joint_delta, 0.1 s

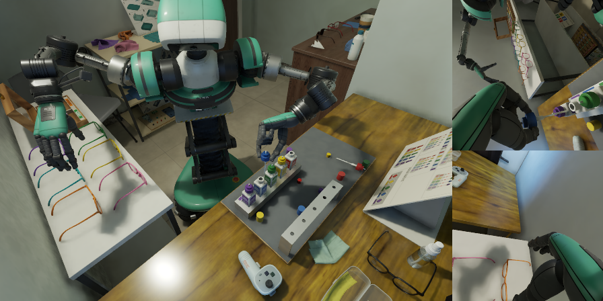R joints 56 119 -20 119 110 -63 19, 444 -399 277, 0 0 -100, 100 0 0, 96, tips 15 -12 123, 21 106 124, 4 106 125, -13 107 122, -28 104 102. L joints 86 60 -54 103 124 -67 -108, 552 122 221, 59 -47 -66, 62 78 1, 12, tips 15 -26 124, 15 -62 126, 7 -45 63, -10 -43 56, -22 -42 51. Torso joints 135. Base. Camera 987 -66 706, -70 12 -70, 22 97 -5

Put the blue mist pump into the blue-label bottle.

R501500499500500500500500 L483494500499502508476488t501487496i502514496m500500500r500501500l501500500 B500500500
